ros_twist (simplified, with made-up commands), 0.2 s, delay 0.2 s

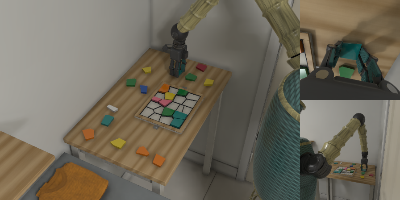R 755 -385 23, 0 0 -100, -5 -100 0, 52. Base. Camera 28 978 1173, 41 -63 -66, -84 -55 -1

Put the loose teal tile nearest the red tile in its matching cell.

twist: {linear: {x: -0.036, y: 0.037, z: 0.073}, angular: {x: 0.01, y: 0.01, z: -0.31}}
gripper: {position: 0.051}
cmd_vel: {linear: {x: 0.000, y: 0.000}, angular: {z: 0.00}}
